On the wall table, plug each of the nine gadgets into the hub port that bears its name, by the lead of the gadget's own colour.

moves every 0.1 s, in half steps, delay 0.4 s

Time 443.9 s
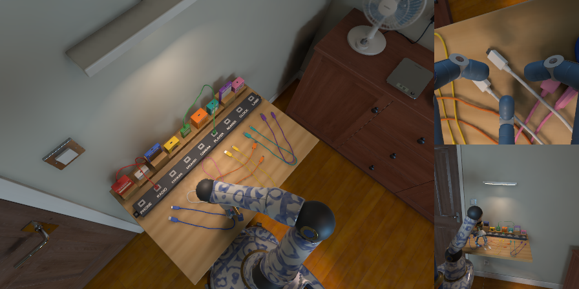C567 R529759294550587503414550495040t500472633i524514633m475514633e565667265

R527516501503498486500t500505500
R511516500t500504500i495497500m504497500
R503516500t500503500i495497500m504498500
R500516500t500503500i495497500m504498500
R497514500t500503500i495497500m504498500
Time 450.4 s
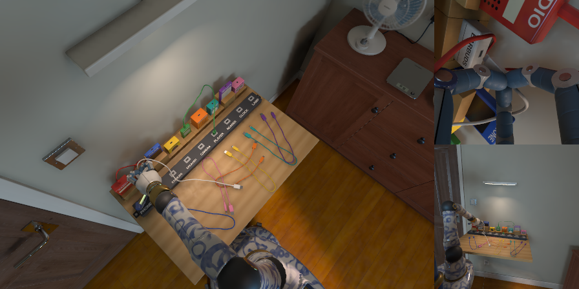C567 R431740319443556560464418543000t500493631i507503634m491502634e517664232

R497502506520482494500i476487476m524490477
R500510506515486495500t500513490i477487477m523490478
R500514503i478488478m522491479
R497512506
R497508509
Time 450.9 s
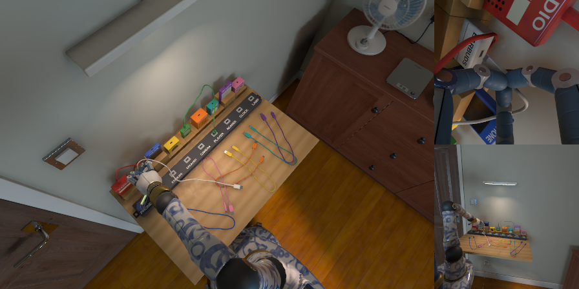C567 R431740320441554560459416535000t500493631i507503634m491502634e517664232

R499504510
R499502507
R499504504
R499506501
R500506497e491504495
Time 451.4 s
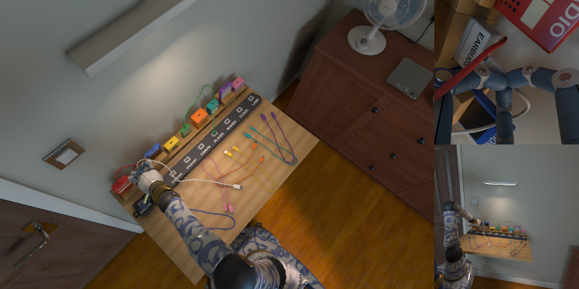C567 R431743322440553560457415532000t500493631i507503634m491502634e515665234

R500508497t500514489i475486475m524489476e491504492
Rt500516487i474485472m526488473e493504496
Rt500517485i472484468m528487469
hold
hold
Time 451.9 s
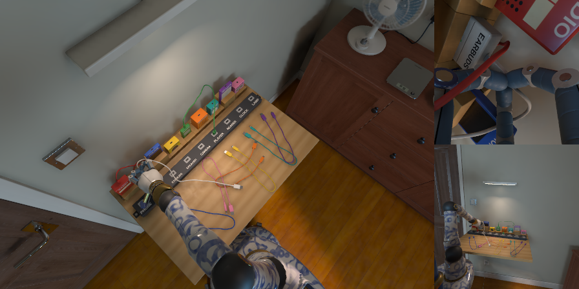C567 R431743322440552560458415532000t500493631i506504634m491502634e514665234

hold
hold
hold
hold
hold
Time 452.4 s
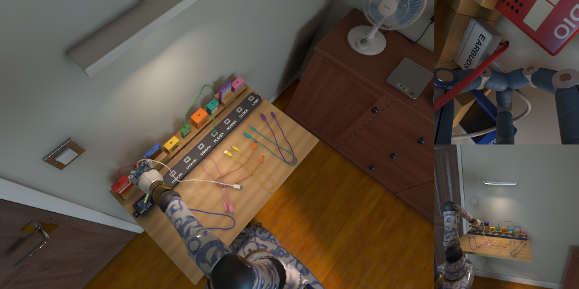C567 R431743322440552560458415532000t500494631i506504634m491502634e514665234

hold
hold
hold
hold
hold
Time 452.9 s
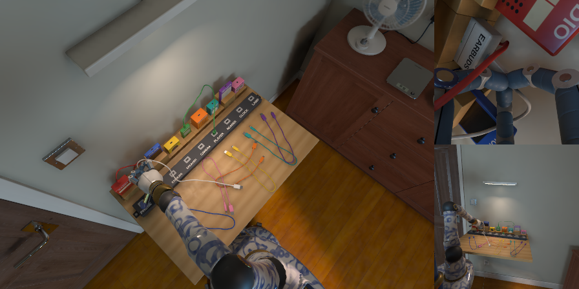C567 R431743322439552560458415532000t500494631i506504634m491502634e514665234

hold
hold
hold
hold
hold
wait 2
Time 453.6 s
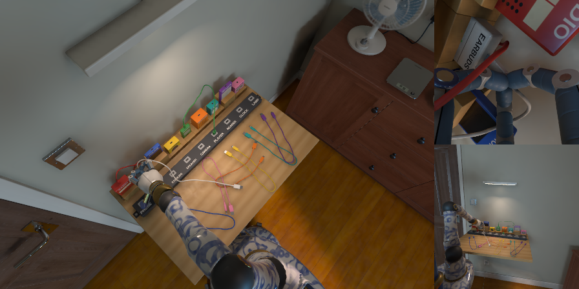C567 R431743322439552560458415532000t500494631i506504634m491502634e514665234

hold
hold
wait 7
R500498500
R500492500
R500492500
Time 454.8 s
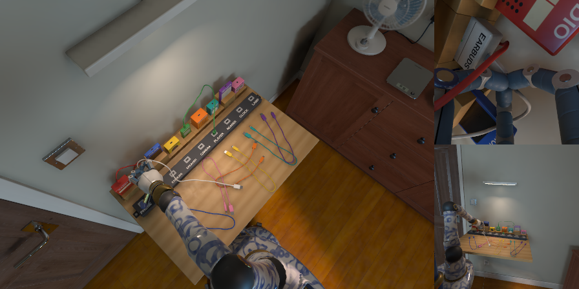C567 R431743322439552560458415532000t500494631i506505634m491502634e514665234

R500496503t500514488i475485474m526489474
R500504503t500512491i478486479m523490479
R500510503
R500512500
R500514500t500514489i476485475m525489475
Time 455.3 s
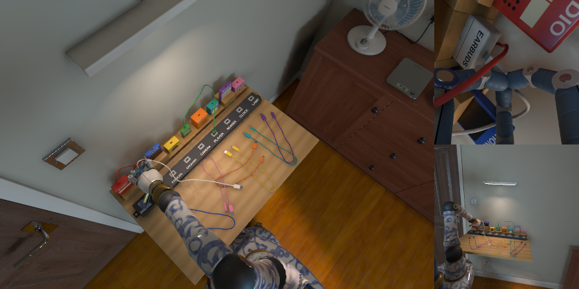C567 R431742322440553560457415532000t500494631i506504634m491502634e515665234

Rt500515487i474484472m527488472
R500512500t500517485i472483468m529487468
hold
hold
R497516500i472482468
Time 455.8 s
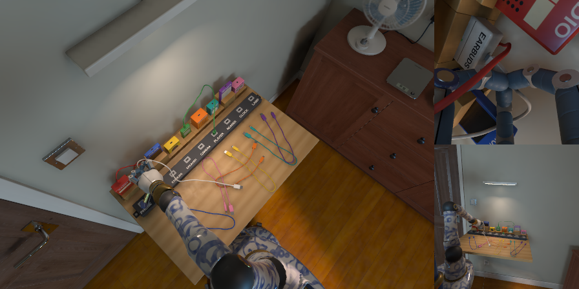C567 R431743322439552560458415532000t500494631i506505634m491502635e514665234

R499520499
R499520499
hold
hold
hold
R496516502e484508496
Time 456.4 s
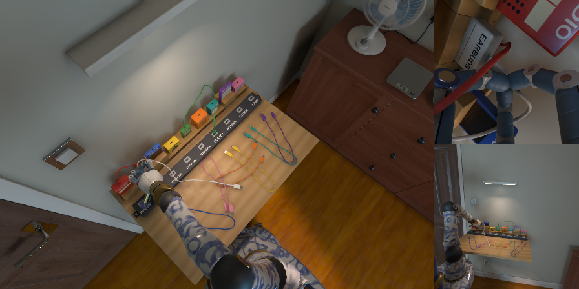C567 R431744322439552560458415531000t500495631i506506634m491503635e513666234

R493516502e483508495
R490516502e483508498
R492516503499500499500e484508499
R496512502
R500510500
